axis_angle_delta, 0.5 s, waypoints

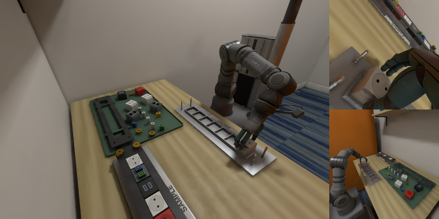R 364 363 57, -1 0 -100, 100 -1 -1, 59, tips 12 3 104, 18 75 105, 3 75 105. Base. Camera 790 554 453, -40 -73 -55, -87 50 -3

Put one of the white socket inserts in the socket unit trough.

position: 0.5 0.0 1.8; rotation: 0.06 -0.83 0.56 0.9; gripper: 3.1; thumb: 0.1 1.5 0.0; index: 0.0 -1.5 0.0; middle: 0.0 -1.5 0.0
base: 0.0 0.0 -0.1
